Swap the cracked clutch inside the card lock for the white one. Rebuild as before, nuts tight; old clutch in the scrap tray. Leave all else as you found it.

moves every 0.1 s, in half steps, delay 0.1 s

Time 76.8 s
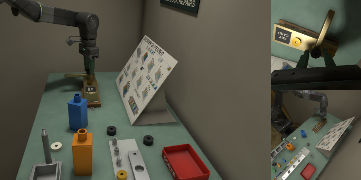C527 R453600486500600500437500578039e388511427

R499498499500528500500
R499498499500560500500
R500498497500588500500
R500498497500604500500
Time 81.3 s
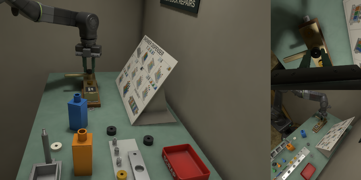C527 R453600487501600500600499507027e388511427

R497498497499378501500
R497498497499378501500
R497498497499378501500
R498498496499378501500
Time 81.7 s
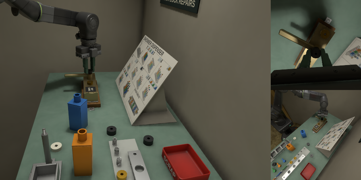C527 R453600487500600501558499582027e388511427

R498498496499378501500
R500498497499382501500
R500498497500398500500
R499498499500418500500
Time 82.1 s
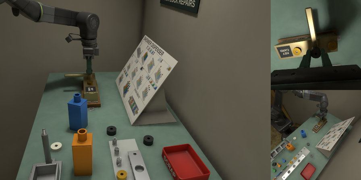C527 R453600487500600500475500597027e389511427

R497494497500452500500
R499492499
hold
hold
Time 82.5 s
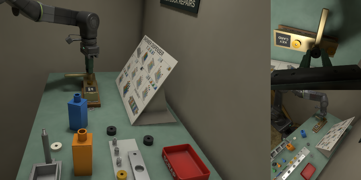C527 R453599487500600500448500586027e388511427

hold
R498474496500504500500
R502452494500512500500
R515448486501544499500
R527464479500578500500
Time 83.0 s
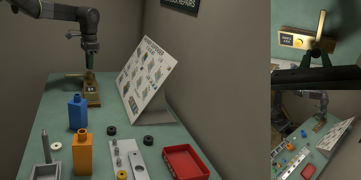C527 R454592486500600500461500592027e388509425

R537488474500598500500
R537510474499604499500
R538526472499606499500
R538534472500606500500
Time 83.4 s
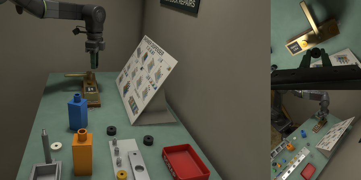C527 R462593480500600500534501594027e393511424

R538540472501606499500
R535546472499608499500
R535550472499608499500
R538556472500606500500
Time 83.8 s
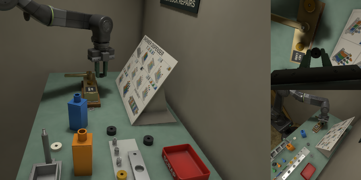C527 R470601476500600499586500550027e397514424

R538562472501606499500
R535566472501604499500
R530564476499588499500
R523560480500568500500
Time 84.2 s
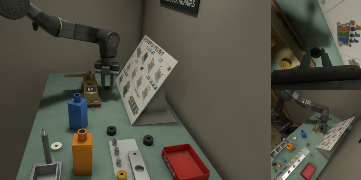C527 R478615470500600500597500477027e404520425

R512548489501540499500
R502534494500516500500
R500516497500504500500
hold
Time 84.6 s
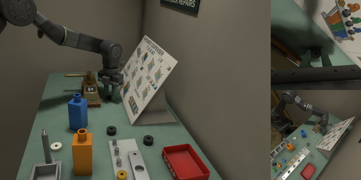C527 R480625469500600500588500453027e409525427

hold
hold
R499498499500500500516
hold
hold
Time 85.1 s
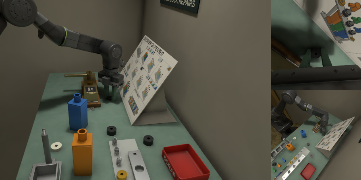C527 R480625469500600500588500453029e409525426

hold
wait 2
R500474497
R497448500500502500500
R483422507501514499500
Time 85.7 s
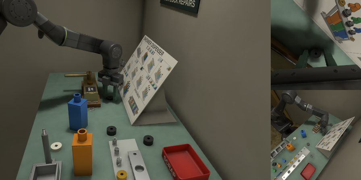C527 R481624469500600500588500453043e409525426

R466410518500528500496
R447404533500544500500
R432412544500560500500
R419428551500572500500
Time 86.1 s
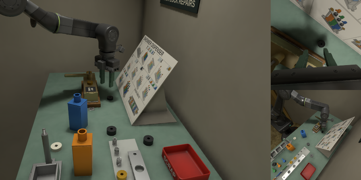C527 R474606473500600500578500437043e401517424

R415446553500576500500
R423476547500566500500
R438498536500552500500
R467506519501532501500
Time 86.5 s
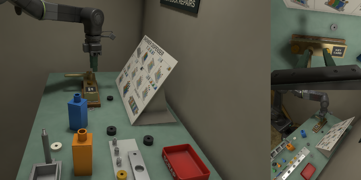C527 R457595484501600500537500407039e390510426

R488502505
hold
hold
R499518499
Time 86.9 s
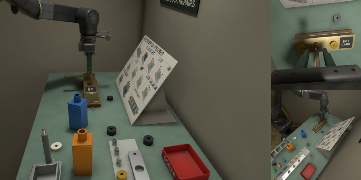C527 R453596487500600500523500403039e388510426

R500536497
R500544497
R498538496
R497530497
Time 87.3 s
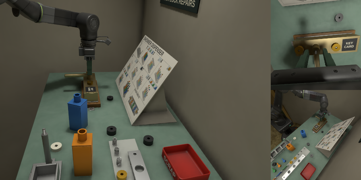C527 R453602487500600500523500403039e389511428

R499522499500500500461
R499512499
hold
hold
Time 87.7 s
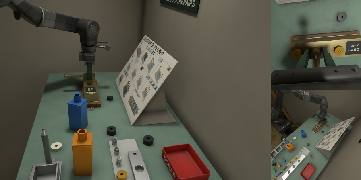C527 R453607487500600500523500403029e390513429

hold
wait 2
R500474497
R500450497
R497434497
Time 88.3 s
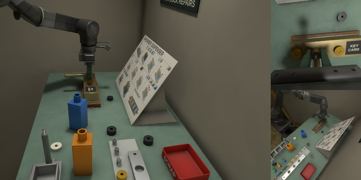C527 R453606487500600500523500403025e389512429

R496438504
R491458537501500496500
R483490573501500493500
R476520599501500490500
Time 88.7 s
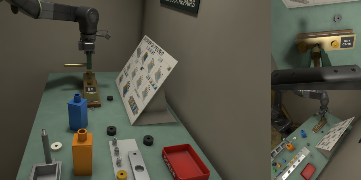C527 R452594490501600501523500403025e387511428

R475536606502500489500
R475550603504500490500
R477560595505498491500
R482568578504498493500
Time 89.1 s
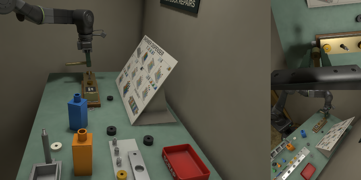C527 R447601512508600501523499403025e385521441

R486568560502500494500
R491566537501500496500
R494560519
R495546506501500499500
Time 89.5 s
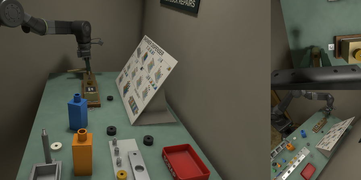C527 R445616526513599502524499403025e384533452

R497532500
R499516499
hold
hold
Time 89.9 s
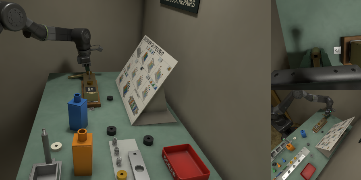C527 R444624527513599503524500403025e385537454

hold
R500498497500500500514
hold
hold
hold
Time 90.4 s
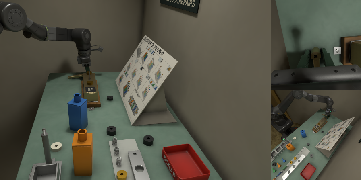C527 R444624527513599503524500403039e385537454

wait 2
R499476499
R497452497
R500424494500504500500
R502410486500512500503
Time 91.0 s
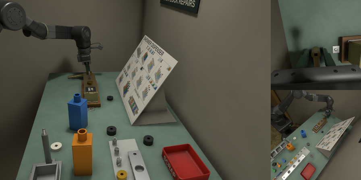C527 R444620527513599503524500403039e384535453

R508406461500536503500
R510416434500562506500
R518436414500582506500
R519454404500592506500
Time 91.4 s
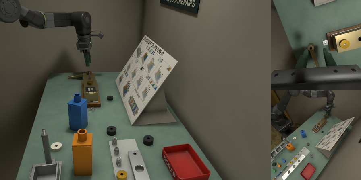C527 R446601519512599500498500400042e384526447

R518472401503596505500
R518480401503596505500
R520490403503596505500
R519496404504598504500
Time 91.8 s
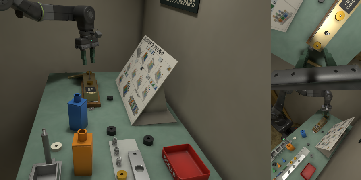C527 R450595499505600496435500424042e386516435

R519502404506598502500
R519504407507594501500
R518506420504580501500
R515506435503564500500
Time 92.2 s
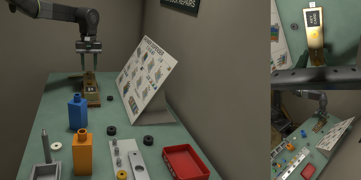C527 R455595477500600499400500493042e388506420

R506504463501538499500
hold
hold
hold
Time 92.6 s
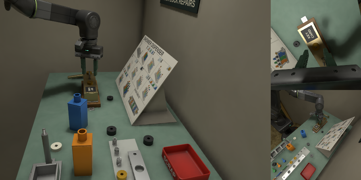C527 R457596471500600500401500516042e388505418

R500518497
R500538497
R499546499
R499540499
